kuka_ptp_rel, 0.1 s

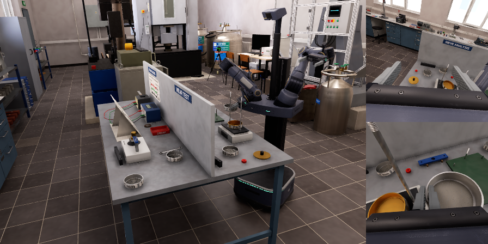R joints -8 63 35 130 80 -106 167, 383 -148 184, 59 -63 -51, -73 -69 1, 7. L joints 19 -58 -25 123 37 65 110, 216 324 543, 93 -31 -19, -29 -95 12, 110. Torso joints 577. Base. Camera 2119 878 848, -70 -62 -36, -65 76 -4

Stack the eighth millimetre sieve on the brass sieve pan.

R: PTP_REL {A1 -5.23, A2 0.32, A3 -2.12, A4 -2.86, A5 1.99, A6 2.35, A7 -0.84}
R: GRIP(0.1)
